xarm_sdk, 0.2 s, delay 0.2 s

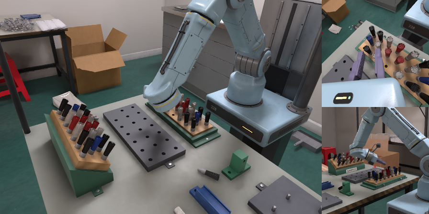R 434 -50 909, -61 -64 -46, -73 68 3, 25. Base. Camera 879 525 1307, -49 -69 -53, -83 56 3
arm.set_servo_cartesian([434.2, -49.7, 909.4, 176.8, -62.5, -130.0])
arm.set_gripper_position(294)
base.move(0.0, 0.0, 0.0)

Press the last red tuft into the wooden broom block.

arm.set_servo_cartesian([471.1, -75.2, 918.0, 168.9, -52.7, -113.4])
